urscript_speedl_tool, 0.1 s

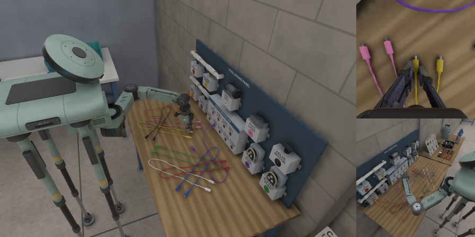R 73 1051 1164, 17 98 -5, -31 0 -95, 13. Base. Camera 1072, 0 63 77, 100 0 0

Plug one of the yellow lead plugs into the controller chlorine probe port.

speedl(in_tool([0.028, -0.015, -0.066, 0.00, 0.00, 0.00]), a=5)
rq_move(255)
set_base([0.000, 0.000, 0.00])
